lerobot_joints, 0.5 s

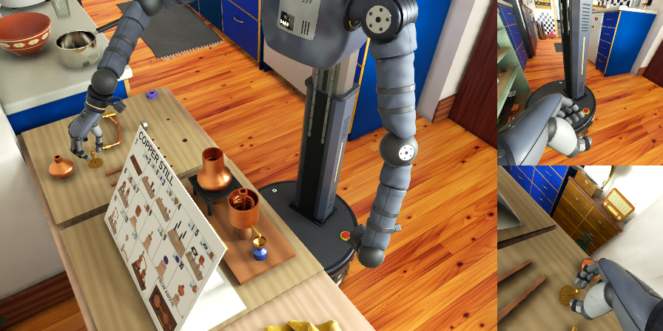R joints 54 56 -79 79 45 -38 46, 608 -375 863, 0 0 -100, 100 -6 0, 25, tips 15 27 125, 24 67 125, 7 67 125, -10 41 66, -22 39 60. L joints 9 26 -38 26 70 -81 -120, 113 367 584, -58 21 -79, 33 94 1, 37, tips 15 -21 124, 21 -72 126, 4 -73 125, -13 -73 121, -28 -75 109. Torso joints 796. Base. Camera 1017 637 1758, -53 -48 -70, -67 74 0
{"right_j1.pos": 54.2, "right_j2.pos": 55.6, "right_j3.pos": -79.2, "right_j4.pos": 79.2, "right_j5.pos": 45.4, "right_j6.pos": -37.6, "right_j7.pos": 46.3, "right_grip.pos": 27, "right_thumb_x.pos": 15.2, "right_thumb_y.pos": 26.7, "right_thumb_z.pos": 124.7, "right_index_x.pos": 23.9, "right_index_y.pos": 67.0, "right_index_z.pos": 125.3, "right_middle_x.pos": 6.6, "right_middle_y.pos": 67.3, "right_middle_z.pos": 125.4, "right_ring_x.pos": -9.8, "right_ring_y.pos": 40.7, "right_ring_z.pos": 65.7, "right_little_x.pos": -21.6, "right_little_y.pos": 38.7, "right_little_z.pos": 59.6, "left_j1.pos": 9.0, "left_j2.pos": 26.2, "left_j3.pos": -38.2, "left_j4.pos": 26.4, "left_j5.pos": 70.1, "left_j6.pos": -80.6, "left_j7.pos": -119.6, "left_grip.pos": 39, "left_thumb_x.pos": 15.3, "left_thumb_y.pos": -20.6, "left_thumb_z.pos": 124.5, "left_index_x.pos": 21.1, "left_index_y.pos": -72.4, "left_index_z.pos": 125.5, "left_middle_x.pos": 4.0, "left_middle_y.pos": -72.8, "left_middle_z.pos": 125.2, "left_ring_x.pos": -12.5, "left_ring_y.pos": -73.2, "left_ring_z.pos": 121.3, "left_little_x.pos": -27.8, "left_little_y.pos": -75.0, "left_little_z.pos": 109.3, "t1.pos": 796.3, "forward.pos": 0.0, "left.pos": 0.0, "turn_left.pos": 0.0}

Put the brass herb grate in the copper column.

{"right_j1.pos": 54.2, "right_j2.pos": 55.6, "right_j3.pos": -79.2, "right_j4.pos": 79.2, "right_j5.pos": 45.4, "right_j6.pos": -37.6, "right_j7.pos": 46.3, "right_grip.pos": 6, "right_thumb_x.pos": 15.3, "right_thumb_y.pos": 36.3, "right_thumb_z.pos": 124.8, "right_index_x.pos": 23.9, "right_index_y.pos": 57.5, "right_index_z.pos": 125.4, "right_middle_x.pos": 6.6, "right_middle_y.pos": 56.2, "right_middle_z.pos": 125.5, "right_ring_x.pos": -9.9, "right_ring_y.pos": 40.8, "right_ring_z.pos": 65.4, "right_little_x.pos": -21.4, "right_little_y.pos": 38.7, "right_little_z.pos": 59.6, "left_j1.pos": 9.0, "left_j2.pos": 26.2, "left_j3.pos": -38.2, "left_j4.pos": 26.3, "left_j5.pos": 70.1, "left_j6.pos": -80.6, "left_j7.pos": -119.6, "left_grip.pos": 39, "left_thumb_x.pos": 15.4, "left_thumb_y.pos": -20.5, "left_thumb_z.pos": 124.3, "left_index_x.pos": 21.0, "left_index_y.pos": -72.8, "left_index_z.pos": 125.2, "left_middle_x.pos": 4.1, "left_middle_y.pos": -73.0, "left_middle_z.pos": 125.3, "left_ring_x.pos": -12.5, "left_ring_y.pos": -73.2, "left_ring_z.pos": 121.3, "left_little_x.pos": -27.8, "left_little_y.pos": -75.1, "left_little_z.pos": 109.3, "t1.pos": 796.3, "forward.pos": 0.0, "left.pos": 0.0, "turn_left.pos": 0.0}
